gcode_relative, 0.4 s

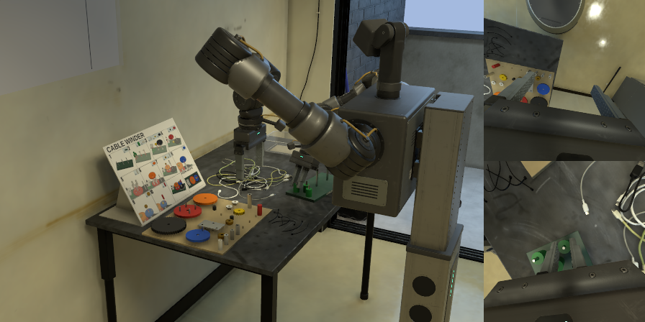R 470 -407 48, 15 40 -91, 93 -37 -1, 21. L 378 173 324, 0 0 -100, 0 100 0, 110. Base. Camera -340 1594 925, 44 -83 -34, -89 -46 0

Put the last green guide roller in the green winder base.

T1 G91 G1 X0.0 Y0.0 Z-1.9 A0.0 B0.0 C0.0 S0.3
